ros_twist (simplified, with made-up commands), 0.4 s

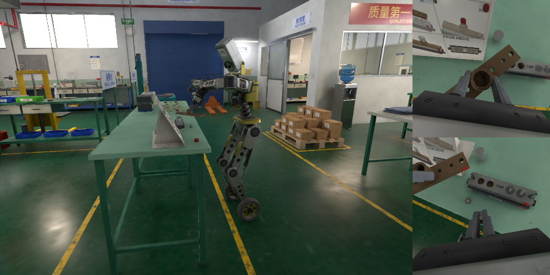R 399 -42 152, 47 24 -85, 45 -89 0, 8. L 467 144 150, 54 -11 -83, -20 -98 0, 46. Base. Camera 793 1878 424, -24 -93 -26, -97 26 -2

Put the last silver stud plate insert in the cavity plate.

right_twist: {linear: {x: -0.001, y: -0.003, z: 0.001}, angular: {x: 0.00, y: 0.00, z: 0.00}}
right_gripper: {position: 0.000}
left_twist: {linear: {x: 0.001, y: -0.002, z: 0.000}, angular: {x: 0.00, y: 0.00, z: 0.00}}
left_gripper: {position: 0.034}
cmd_vel: {linear: {x: 0.059, y: 0.002}, angular: {z: 0.146}}
